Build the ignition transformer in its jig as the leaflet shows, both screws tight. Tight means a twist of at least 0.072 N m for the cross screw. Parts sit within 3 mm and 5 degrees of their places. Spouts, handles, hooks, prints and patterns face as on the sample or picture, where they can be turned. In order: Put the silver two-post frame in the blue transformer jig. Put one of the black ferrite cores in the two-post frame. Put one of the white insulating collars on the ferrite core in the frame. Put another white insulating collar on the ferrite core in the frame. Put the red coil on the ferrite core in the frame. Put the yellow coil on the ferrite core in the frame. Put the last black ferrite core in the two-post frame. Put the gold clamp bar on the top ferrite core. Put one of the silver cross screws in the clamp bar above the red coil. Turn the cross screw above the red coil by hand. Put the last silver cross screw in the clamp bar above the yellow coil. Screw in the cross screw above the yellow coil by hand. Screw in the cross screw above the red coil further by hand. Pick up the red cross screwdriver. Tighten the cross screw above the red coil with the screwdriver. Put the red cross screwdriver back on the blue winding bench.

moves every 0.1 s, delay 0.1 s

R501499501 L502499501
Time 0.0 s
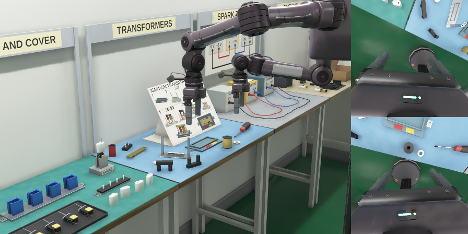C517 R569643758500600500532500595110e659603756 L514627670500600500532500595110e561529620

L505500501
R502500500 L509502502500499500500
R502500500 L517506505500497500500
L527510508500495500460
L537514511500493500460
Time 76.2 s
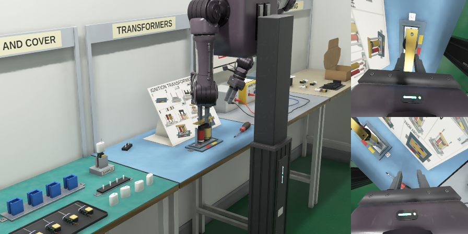C517 R563652825459591490478500597040e634526839 L530661772500600500579500439024e526603683

L500500499
L500500499500501500500
L500499499
hold
hold
L500503499
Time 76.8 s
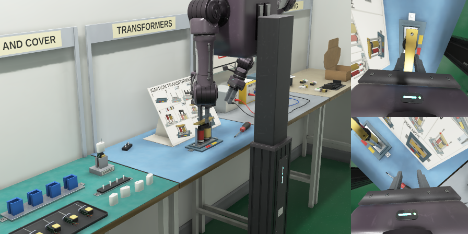C517 R564652825459591490478500597040e634526839 L530662772500600500579500438024e526603683

L500506499
L500507499
L501506499
L501506498
L500505498500500500510
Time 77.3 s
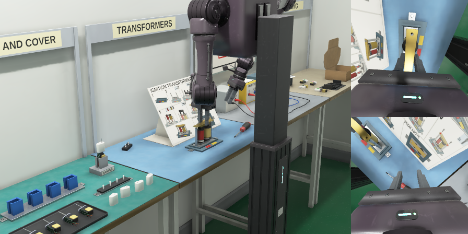C517 R564652825459591490478500597040e634526839 L530665772500600500579500438024e525603683

L500502499500500500509
L500500499
hold
hold
hold
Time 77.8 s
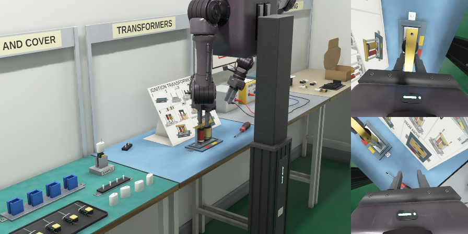C517 R564652825459591490478500597040e634526839 L530666772500600500579500438034e524603683

L500499499
L500494499
L500488498500499500500
L496480495500491500500
L489477491500483500500
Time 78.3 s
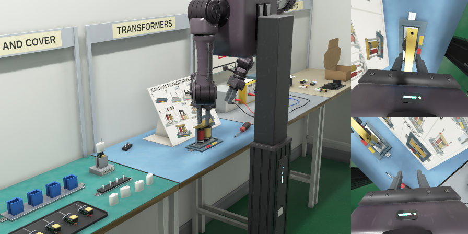C517 R563652825459591490478500597040e634526839 L530663772500600500580500440033e525603683

L477486483500478500500
L466497477500475500489
L459505474500474500500
L456508474500473501500
L456509477500473501500
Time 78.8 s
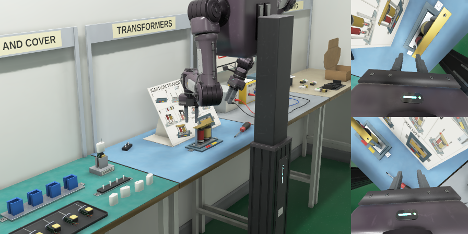C517 R563652825459591490478500597040e634526839 L513659762500600500598500481033e529602674

L456509481500474500500
L455509485500474500500
L455510489500474501500
L455509494500474501500
L454509497500474500500
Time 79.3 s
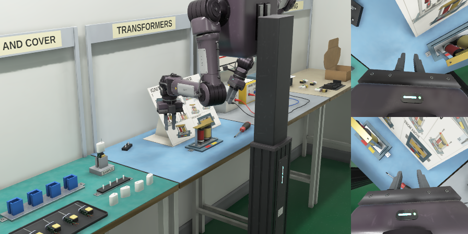C517 R564652825459591490478500597040e634526839 L488665754500600500595500531022e532602674

L454509501500474500500
L454509506500474501500
L454508510500474501500
L454508513500473501500
L454508517500474500500
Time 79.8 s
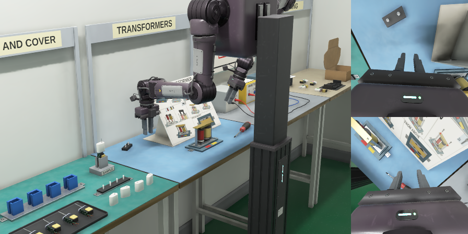C517 R563652825459591490478500597040e634526839 L463670758500600500568500574022e523603689

L455509519500475500500
L461509518500478501500
L468509514500482501500
L481509508500488501500
L493509503501494501500
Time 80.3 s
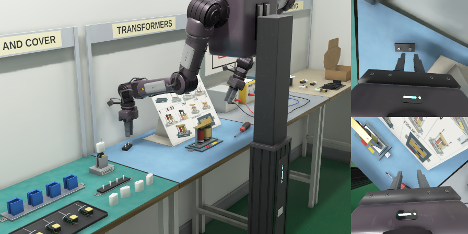C517 R563652825459591490478500597040e634526839 L441676768500600499532501595022e507598707

L500506499
L501503498
hold
hold
hold
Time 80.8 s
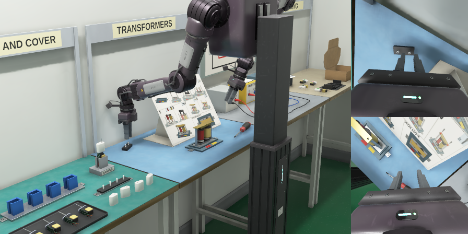C517 R564652825459591490478500597040e634525839 L441678768500600500529500596022e505597710

hold
hold
hold
L500505498
L499511498500500499500
L499513499
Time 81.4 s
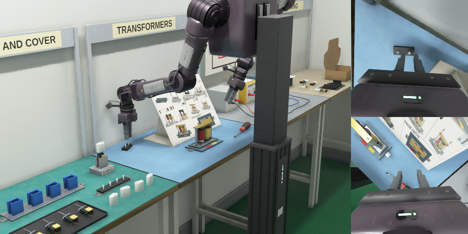C517 R564652825459591490478500597040e634525839 L441679768500600500529500596022e505597710

L500512500
L501509499
L500504499500500501478
hold
hold
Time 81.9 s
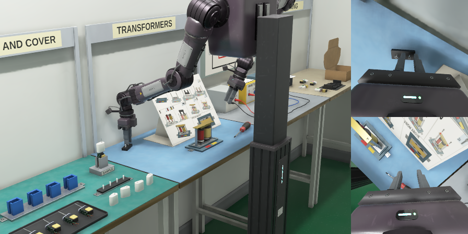C517 R563652825459591490478500597040e634525839 L440685768500600499529501596022e502595712

hold
hold
hold
L501498498
L501494498
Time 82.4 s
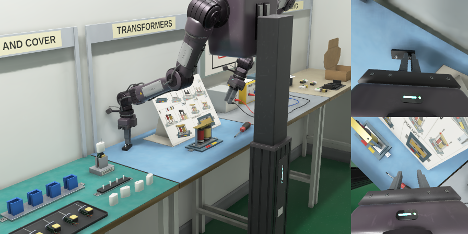C517 R563652825459591490478500597040e634525839 L440685768500600499529501596008e502595712

L501489498501499500500
L506482496500493499500
L514477493500485499500
L527478489500478500500
L540483484500473500500
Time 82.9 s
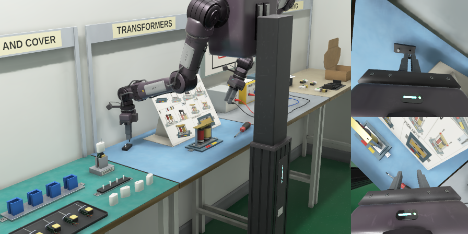C517 R563652825459591490478500597040e634525839 L443678767501600500518500598008e508598709

L547485483500471500500
L549486484500470500500
L549486486499469500500
L549486488499468499500e515502477
L549486492500468499500
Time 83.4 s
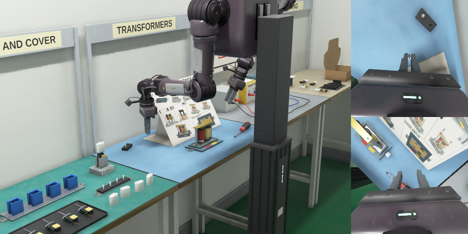C517 R564652825459591490478500597040e634526839 L467669759500600500465500594008e525603694

L549485494500469500500
L550485496499469500500
L550486498500469499500e480499480
L549486501500469499500e478498483
L549485504500469499500e475497488
